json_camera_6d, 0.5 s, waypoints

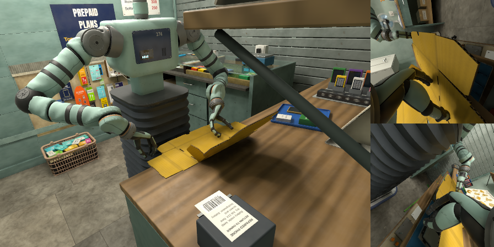R -143 118 832, 21 94 27, 77 -33 55, 8, tips 13 29 104, 18 49 105, 3 49 105. L 167 33 926, 58 76 -29, 76 -38 53, 69, tips 12 2 105, 15 -80 105, 3 -80 105. Base. Camera 1311, -6 -90 -43
{"right": {"position": [-0.143, 0.118, 0.832], "rotation": [-0.603, -0.096, 0.792, 0.770, -0.329, 0.547], "gripper": 0.008, "thumb": [0.013, 0.029, 0.104], "index": [0.018, 0.049, 0.105], "middle": [0.003, 0.049, 0.105]}, "left": {"position": [0.167, 0.033, 0.926], "rotation": [-0.295, 0.528, 0.796, 0.758, -0.377, 0.531], "gripper": 0.069, "thumb": [0.012, 0.002, 0.105], "index": [0.015, -0.080, 0.105], "middle": [0.003, -0.080, 0.105]}, "base": [0.000, 0.000, 0.000]}

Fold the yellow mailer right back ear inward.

{"right": {"position": [-0.142, 0.100, 0.893], "rotation": [-0.511, 0.223, 0.830, 0.734, -0.389, 0.556], "gripper": 0.009, "thumb": [0.014, 0.029, 0.104], "index": [0.017, 0.049, 0.105], "middle": [0.004, 0.050, 0.105]}, "left": {"position": [0.167, 0.037, 0.931], "rotation": [-0.283, 0.515, 0.809, 0.761, -0.393, 0.516], "gripper": 0.069, "thumb": [0.012, 0.002, 0.105], "index": [0.029, -0.078, 0.105], "middle": [0.003, -0.080, 0.105]}, "base": [0.000, 0.000, 0.000]}
